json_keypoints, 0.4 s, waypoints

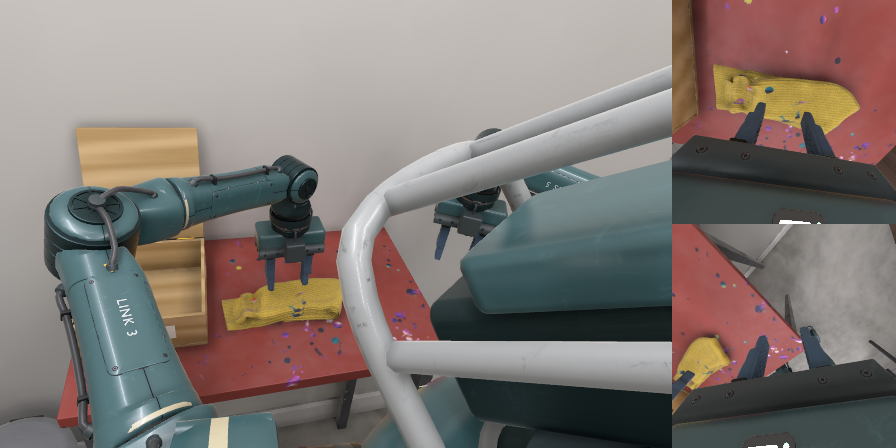R 492 -179 130, 1 1 -100, -40 -92 -1, 45. L 516 117 65, 0 -1 -100, 12 -99 1, 50. Base. Camera -80 198 631, 79 -21 -58, -18 -98 11
{"right": {"points": [491.2, -179.9, 250.2, 505.0, -149.5, 130.5, 479.1, -208.8, 130.0]}, "left": {"points": [516.3, 118.2, 185.1, 520.2, 82.4, 65.3, 511.6, 152.3, 64.8]}, "base": [0.0, 0.0, 0.000]}

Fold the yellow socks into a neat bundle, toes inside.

{"right": {"points": [491.2, -179.6, 250.0, 504.9, -149.5, 130.2, 479.0, -208.8, 129.8]}, "left": {"points": [520.0, 110.8, 146.4, 522.3, 74.6, 26.7, 516.8, 144.8, 26.1]}, "base": [-0.1, -0.1, 0.000]}
